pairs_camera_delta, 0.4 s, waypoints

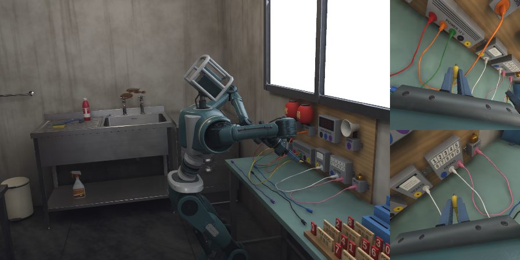R 522 151 1832, 76 65 -4, -28 28 -92, 12. L 454 99 2080, 77 63 10, 28 -20 -94, 12. Base. Camera 717, -4 -98 -22

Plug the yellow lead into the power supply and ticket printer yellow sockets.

R: position x=+77 y=+29 z=+114 rotation rx=+1.4 ry=-21.9 rz=-6.5 grip=-12 | L: position x=+111 y=+52 z=-9 rotation rx=-7.2 ry=+8.4 rz=-3.9 grip=-11 | base forward=+0 left=+0 turn_left=+0.0
